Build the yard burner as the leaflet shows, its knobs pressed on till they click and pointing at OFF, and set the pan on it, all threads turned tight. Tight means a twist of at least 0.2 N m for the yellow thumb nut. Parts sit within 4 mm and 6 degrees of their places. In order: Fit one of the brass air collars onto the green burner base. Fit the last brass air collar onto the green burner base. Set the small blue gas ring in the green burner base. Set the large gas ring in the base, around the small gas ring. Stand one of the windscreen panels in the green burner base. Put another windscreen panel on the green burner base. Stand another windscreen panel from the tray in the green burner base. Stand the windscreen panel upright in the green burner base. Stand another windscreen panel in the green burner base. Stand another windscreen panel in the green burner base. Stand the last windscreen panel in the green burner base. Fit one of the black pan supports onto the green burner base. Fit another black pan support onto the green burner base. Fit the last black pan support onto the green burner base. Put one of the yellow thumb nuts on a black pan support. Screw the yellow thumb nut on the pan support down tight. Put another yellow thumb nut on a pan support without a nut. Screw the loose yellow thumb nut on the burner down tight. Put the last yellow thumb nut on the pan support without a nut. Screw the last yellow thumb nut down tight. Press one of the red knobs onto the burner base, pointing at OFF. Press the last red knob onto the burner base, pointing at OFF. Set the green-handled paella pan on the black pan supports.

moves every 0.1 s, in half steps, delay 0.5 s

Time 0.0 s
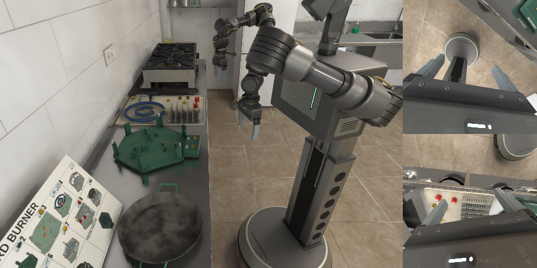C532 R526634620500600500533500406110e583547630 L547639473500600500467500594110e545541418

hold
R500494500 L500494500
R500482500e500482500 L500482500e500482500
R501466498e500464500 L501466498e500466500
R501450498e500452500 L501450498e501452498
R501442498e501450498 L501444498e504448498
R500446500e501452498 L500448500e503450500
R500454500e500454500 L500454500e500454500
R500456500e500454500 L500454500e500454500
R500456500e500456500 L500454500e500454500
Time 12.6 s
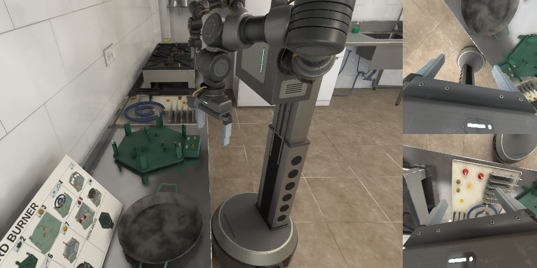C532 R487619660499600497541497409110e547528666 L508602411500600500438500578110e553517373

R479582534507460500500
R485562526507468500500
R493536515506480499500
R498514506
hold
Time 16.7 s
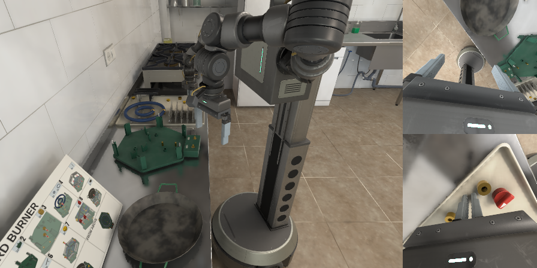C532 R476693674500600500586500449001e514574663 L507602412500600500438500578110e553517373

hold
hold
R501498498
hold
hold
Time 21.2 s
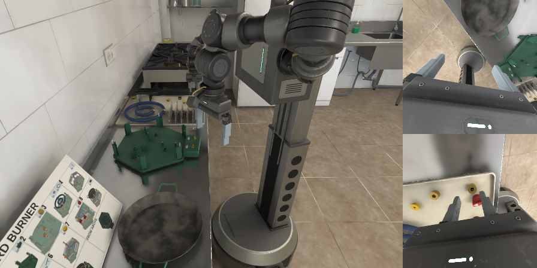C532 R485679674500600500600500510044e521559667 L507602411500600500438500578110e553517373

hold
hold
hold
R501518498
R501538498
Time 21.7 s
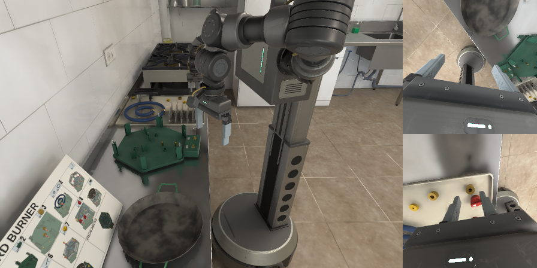C532 R486679674500600500600500510044e521558667 L507602411500600500438500578110e553517373

R501556498
R500556500
R500548500
R502534501
R503518500
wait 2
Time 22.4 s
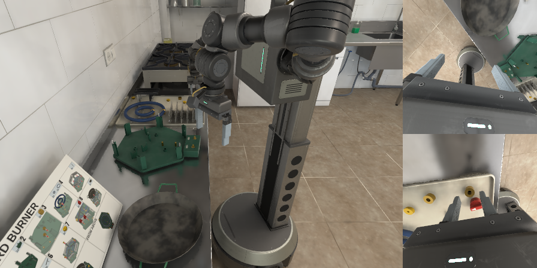C532 R486685674500600500600500510044e519563666 L507602411500600500438500578110e553517373

R500500500500500500460
R500500500500500500460
R498500499500500500460
hold
hold
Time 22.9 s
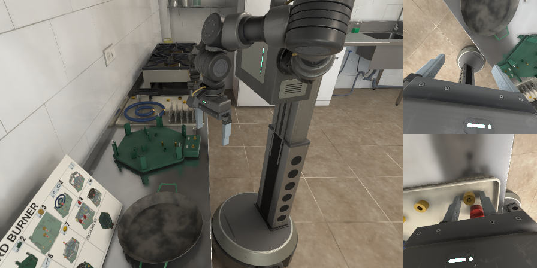C532 R486693674500600500600500510044e517569665 L507602411500600500438500578110e553517373

hold
R500476500
R499450494
R494422478500496500500
R489412451500492500500
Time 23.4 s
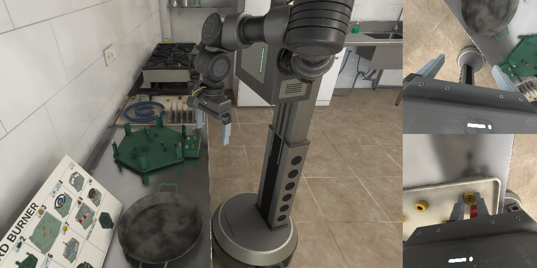C532 R486693674500600500600500510025e517569665 L507602411500600500438500578110e553517373

R481416417500484500500e524456508
R474434386500476500500
R467458366498470499500
R465478362498468499500
R465492359498468499500
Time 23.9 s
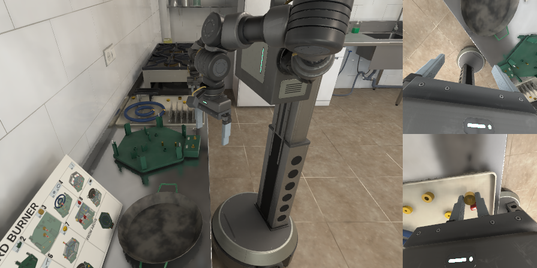C532 R485682671500600500599500511025e520562666 L507602412500600500438500578110e553517373

R463498358500466500500
R464498356500466500500
R466498358500466500500
R466500355498464499500e408576439
R466502358500464500500e397564423
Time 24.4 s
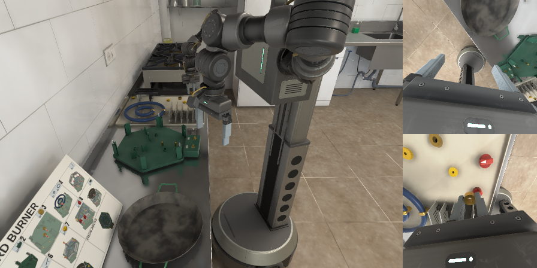C532 R479670643500600500595500532025e520559666 L507602411500600500438500578110e553517373

R464500356500462500500e389542412
R466500358500462500500e383520397
R466498355500460500500e380498384
R467498356500460500500e384480375
R467498356500456500500e391462366
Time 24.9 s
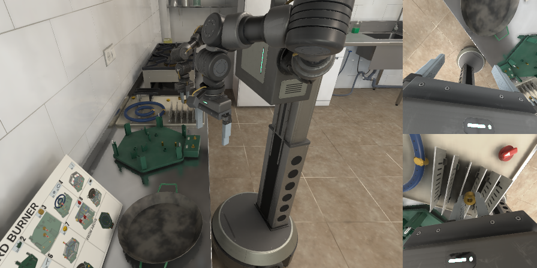C532 R471670608500600500581500558025e503577657 L507602411500600500438500578110e553517373

R466498358500454500500e404456355
R465498359500450500500e423466355
R466500360500450500500
R467500363500452500500
R470502368497458500500
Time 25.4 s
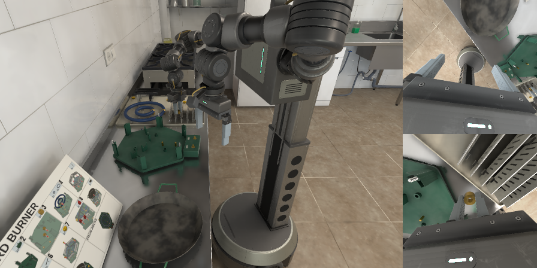C532 R463670573500600500558500582025e475582631 L507602411500600500438500578110e553517373

R474508386497470500500
R480514409499480502500
R485518438
R489522459
R494522478
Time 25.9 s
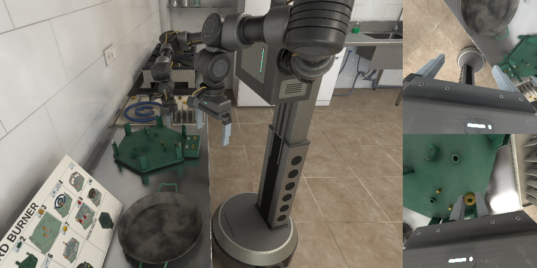C532 R455670539500600501520499598025e457576596 L507602411500600500438500578110e553517373

R499518489
R501514496
R498510499
R500506500
R500504500
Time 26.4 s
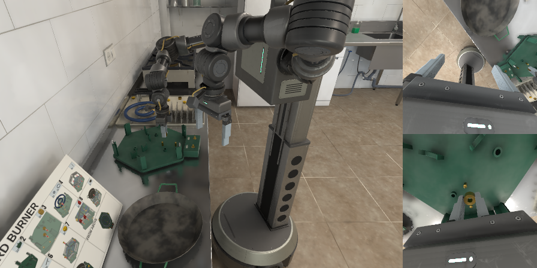C532 R451674520500600500508500600025e456579575 L507602411500600500438500578110e553517373

hold
hold
hold
hold
hold
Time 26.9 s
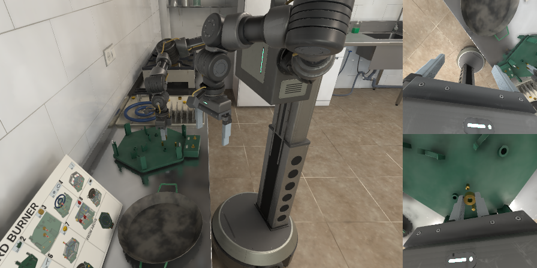C532 R450677519499600500508500600025e457581573 L507602411500600500438500578110e553517373

R487510500
R476524499
R478538499
R490544497
R498540499
R500532500
R500516500
hold
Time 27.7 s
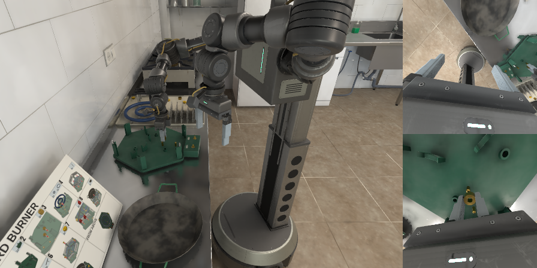C532 R448679519500600500508500600025e457582572 L507602411500600500438500578110e553517373

hold
R500500500500498500513
hold
hold
hold
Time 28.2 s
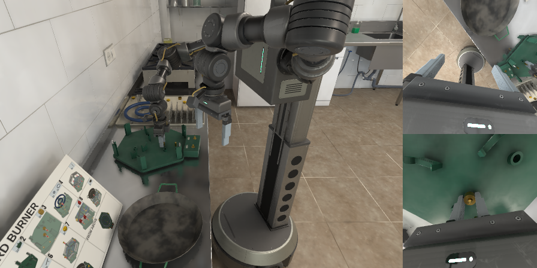C532 R447688519500600500508500600025e458588570 L507602411500600500438500578110e553517373

hold
hold
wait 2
R502496501
R502476501
R500452503500502500506e490466510
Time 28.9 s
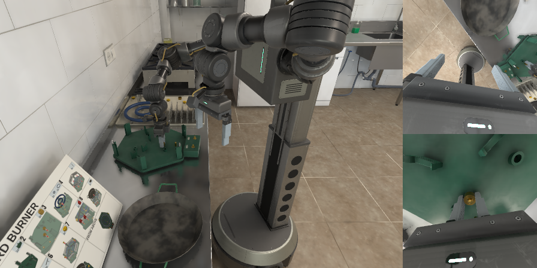C532 R447688519500600500507500600025e458588570 L507602411500600500438500578110e553517373

R499426517e485446526
R502414540500506500500
R506420578500512500500
R510438611501518498500
R512462638501524498500
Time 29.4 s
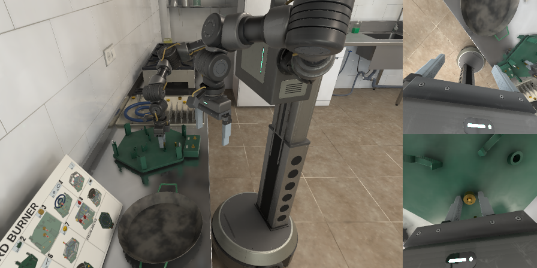C532 R447687519500600500507500600038e458587570 L507602411500600500438500578110e553517373

R513480644500528500500
R513492644500530500500
R513498644500530500500e547486629
R514500642501530498500
R513500644501532498500
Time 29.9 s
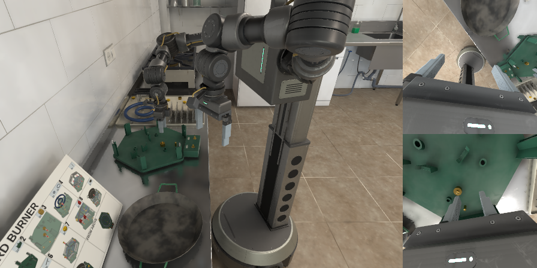C532 R448669532499600500515500599044e456575586 L507602411500600500438500578110e553517373

R513500644500532500500
R513500644500532500500
R514500642500534500500
R513500644500534500500
R513500644500536500500
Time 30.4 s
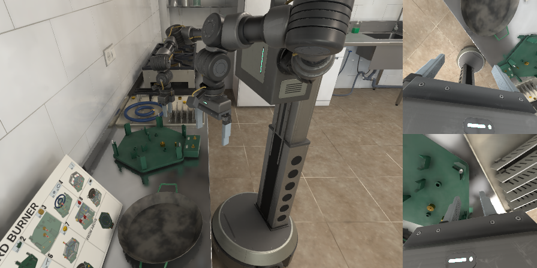C532 R450666567499600501539500592044e465571619 L507602411500600500438500578110e553517373

R511500643500536500500
R512500641500538500500
R513500644500540500500
R513500644500544500500
R511500643500546500500
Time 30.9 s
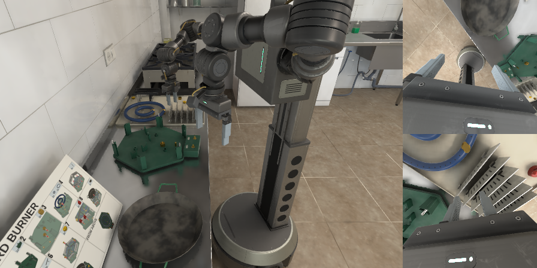C532 R453666602500600500563500578044e485569645 L507602411500600500438500578110e553517373

R511506640500544500500
R511512633500540500500
R510524614503532500500
R508532592503522500500
R504538564
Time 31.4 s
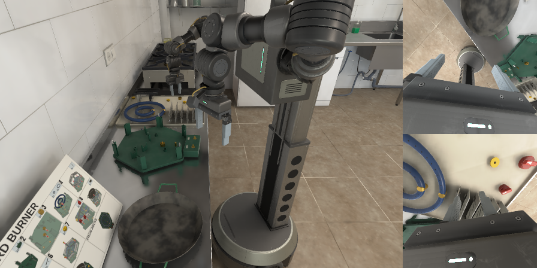C532 R456666637500600500585500553044e503566659 L507602411500600500438500578110e553517373

R503536538500504500500
R501530518
R501522508e488504493
R500516503
R500512500
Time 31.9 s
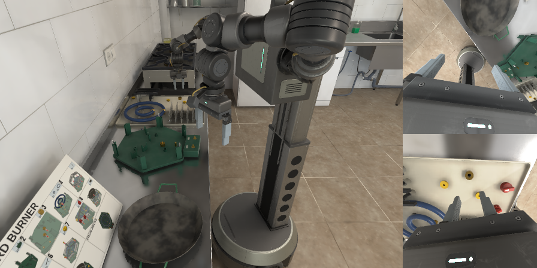C532 R458670667500600500597500525044e508566662 L507602411500600500438500578110e553517373

R502508501
R500506500
hold
hold
hold
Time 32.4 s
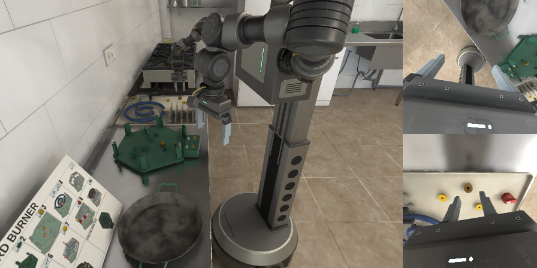C532 R458677672500600500597500523044e505569660 L507602411500600500438500578110e553517373

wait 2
R497518500
R494540501
R496556499
R497558500502500501500
R498546499
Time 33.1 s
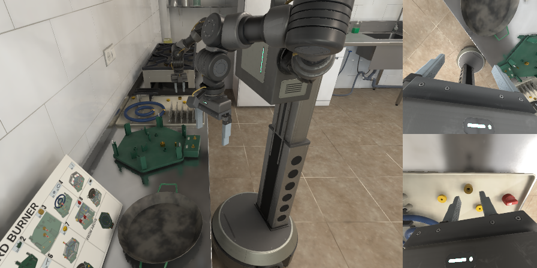C532 R458679673500600500597500523044e504570659 L507602411500600500438500578110e553517373

R500534500
R500518500
hold
R500500500
R500498500500500500460
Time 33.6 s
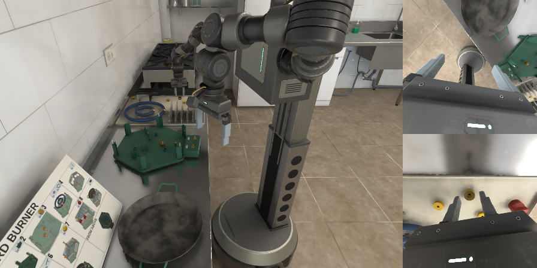C532 R457689673500600500597500523044e500575656 L507602411500600500438500578110e553517373

R500498500500500500460
R500500500500500500460
R502500501500500500472
hold
hold
R500500500
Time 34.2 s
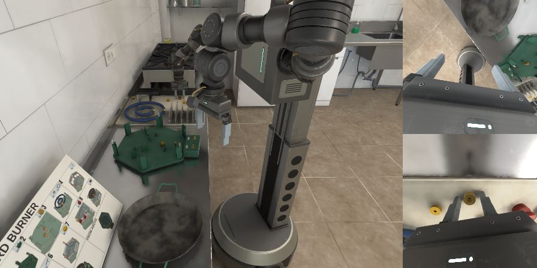C532 R457693673500600500597500523043e498578654 L507602411500600500438500578110e553517373

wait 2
R501476498
R499452494
R500424477500496500500
R503414454500490500500
R504418417500482500500
R506434388498474499500
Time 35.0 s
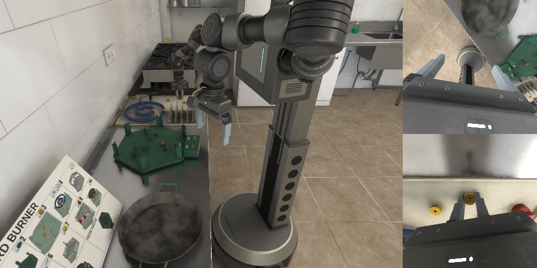C532 R457692673500600500597500523024e498578654 L507602411500600500438500578110e553517373

R503456366498468499500
R505474360498464499500
R504490354498462499500e465502483
R505496352498460499500e448504472
R504500354500460500500e434506461
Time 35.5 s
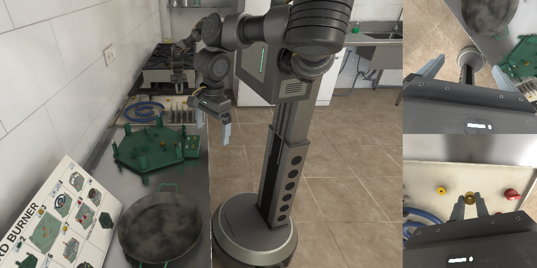C532 R458676665499600501596500529024e506568660 L507602411500600500438500578110e553517373

R504500354500460500500
R507500354500460500500
R506500355498460499500
R506500355498458499500
R506500355498456499500
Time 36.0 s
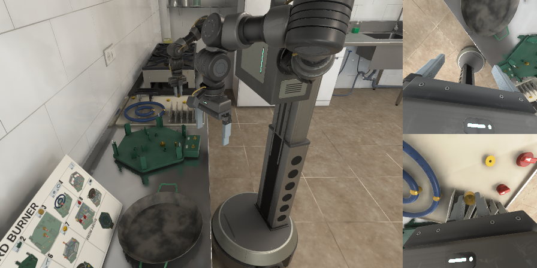C532 R459670631500600500583500556024e502567658 L507602411500600500438500578110e553517373

R506500355500454500500e413516397
R506500355500454500500e416512387
R504498357500452500500e423512375
R504498357500448500500e432510369
R504498354498444499500
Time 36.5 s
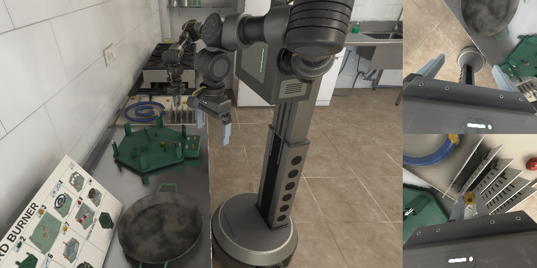C532 R461670595500600500559500581024e483571643 L507602411500600500438500578110e553517373

R506500358500444500500
R506500361500446500500
R506502368499454502500
R504508387497466500500
R504514412498480499500
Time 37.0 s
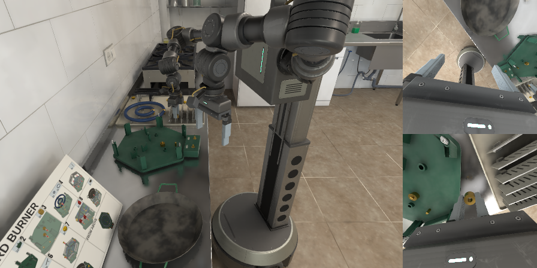C532 R462670560500600500522500598024e463574614 L507602411500600500438500578110e553517373

R504520440500490500500
R502522461
R500520480
R499516489
R499512494
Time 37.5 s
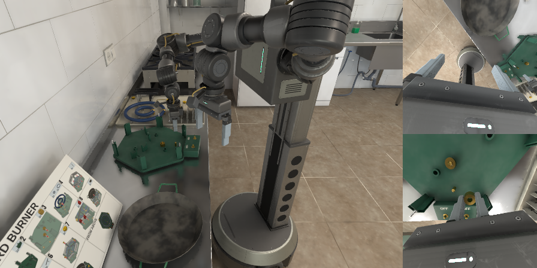C532 R464671528500600500481500598024e456577582 L507602411500600500438500578110e553517373

R501510498
hold
R502504501
R500502500
hold
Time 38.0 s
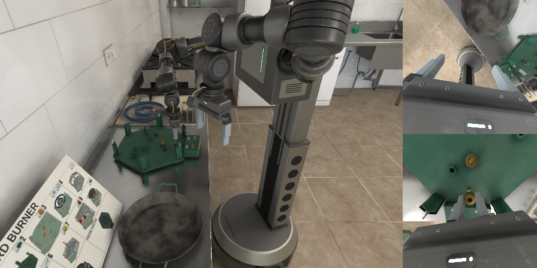C532 R464675518500600500477500597024e457581572 L507602411500600500438500578110e553517373

hold
hold
hold
R502516501e501504496
R502532501500500503500
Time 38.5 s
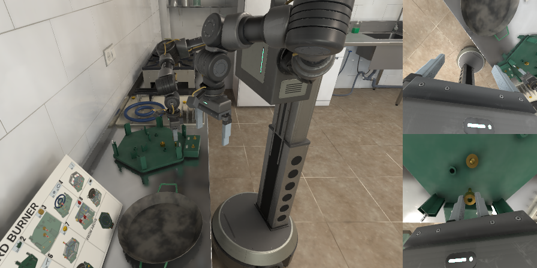C532 R464677518500600500477500597024e457582572 L507602411500600500438500578110e553517373

R502544501
R498542499
R500536500
R500526500
hold
R500504500
hold
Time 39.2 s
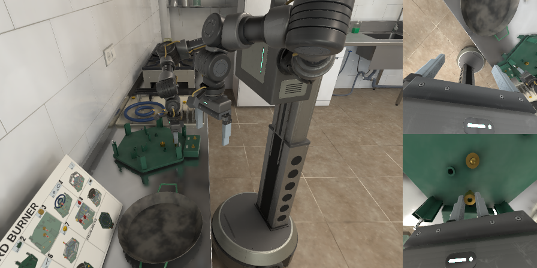C532 R465682518499600500477500597024e457585570 L507602411500600500438500578110e553517373

hold
R500500500500500500514
hold
hold
hold
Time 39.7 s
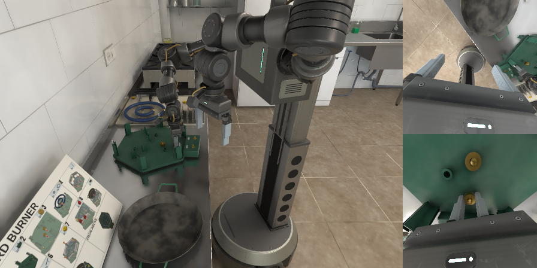C532 R464688518499600500477500597024e459588570 L507602411500600500438500578110e553517373

R503488500
R502464501
R497436508500504500500
R491410518500510500500
R480404543501522498500e482416547
R464410576501536498500e486408577
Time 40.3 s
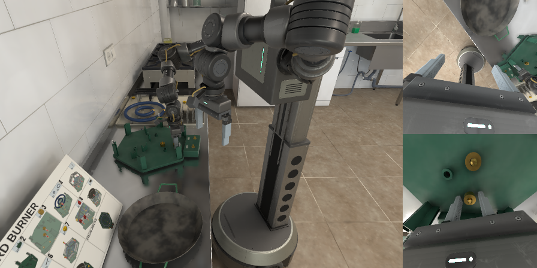C532 R464688518499600500477500597038e459588570 L507602411500600500438500578110e553517373

R453432607500548500500e498430607
R445454624500556500500e512460625
R440474633500560500500e522474626
R439488635500562500500
R440496633500562500500
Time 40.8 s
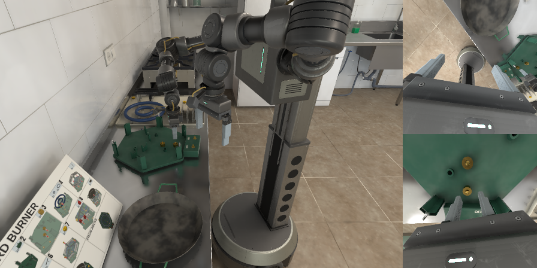C532 R463672521499600500483500599038e456577575 L507602411500600500438500578110e553517373

R441498632500564500500
R441500632500566500500
R440500633500568500500
R439502635500572500500e535496562
R440504633500576500500e531498552
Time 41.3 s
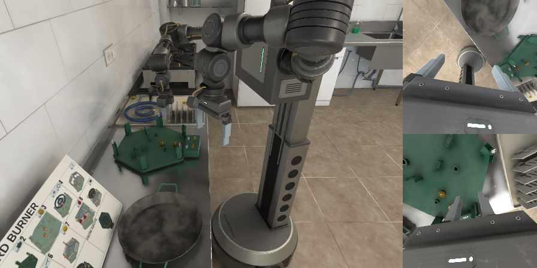C532 R449661550499600500529500596038e458566604 L507602412500600500438500578110e553517373

R443512630500580500500e522504537
R446522622500582500500
R450530608500574500500
R460546588500556500500
R468554564502536501500
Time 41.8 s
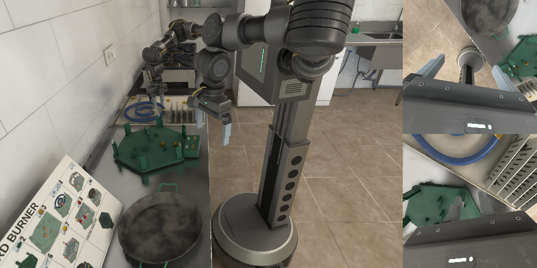C532 R434661582499600500576500565038e468566625 L507602411500600500438500578110e553517373

R481552538502518501500
R491542518
R497532508
R499522502
R499514502
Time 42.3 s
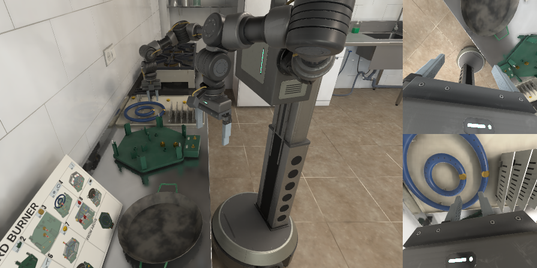C532 R421667610500600499600500508038e471570630 L507602411500600500438500578110e553518373

R500510500
hold
R501504498
hold
hold
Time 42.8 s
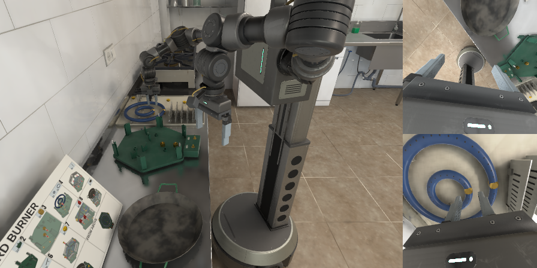C532 R419677616500600500600500500038e470576627 L507602411500600500438500578110e553518373

hold
R496520499
R493540500
R496558499
R497558500
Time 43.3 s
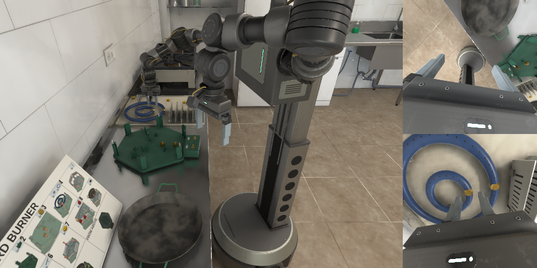C532 R419679616500600500600500500038e470577626 L507602411500600500438500578110e553518373

R500550500
R500534500
R500518500
hold
hold
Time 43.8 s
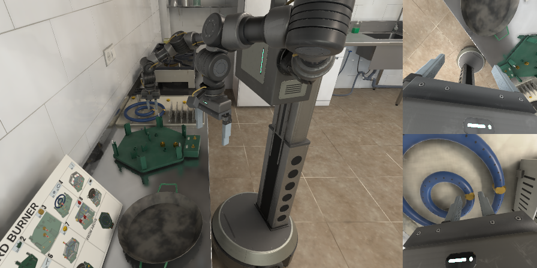C532 R418687616500600500600500500038e469582622 L507602411500600500438500578110e553518373

R500498500500500500462
hold
hold
hold
hold
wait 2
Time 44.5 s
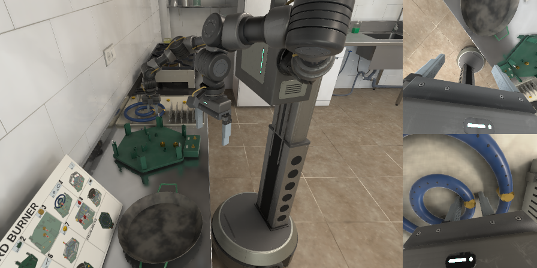C532 R418693616500600500600500500038e468587618 L507602411500600500438500578110e553518373

R500500500
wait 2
R500478500
R501450498
R501418496
R505398486e510428543
R513392457500502500500e506430535
R523400422e507438523
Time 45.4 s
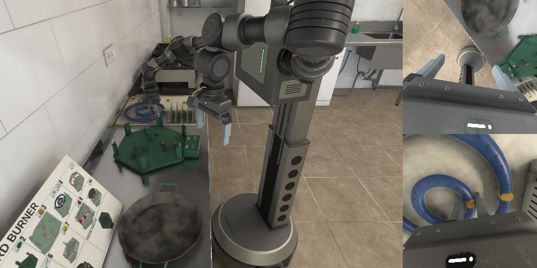C532 R418693616500600500600500500024e468587618 L507602411500600500438500578110e553518373

R532426390500502500500e495464504
R535448373e487476485
R539472364498502499500e475492463
R540484359498504499500
R542494361
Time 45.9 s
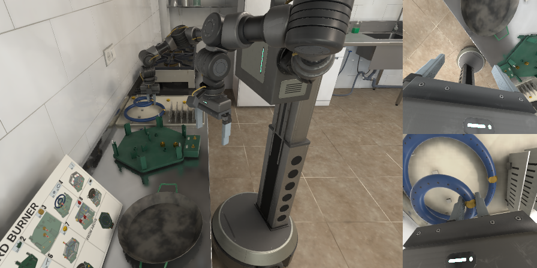C532 R419672611500600500600500499024e470574627 L507602412500600500438500578110e553517373

R542498361500502500500e463508426
R540500359500502500500e462496415
R539498361500504500500e462492405
R540500359e467500396
R542502361499504502500e470496386
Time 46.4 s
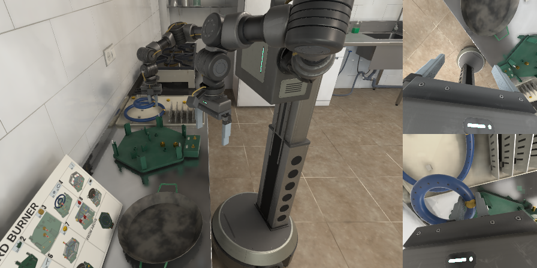C532 R428662580500600500600500497024e466569622 L507602411500600500438500578110e553517373

R540512367e476500383
R536520378499502502500
R530532402500502500500
R521538427
R513542457
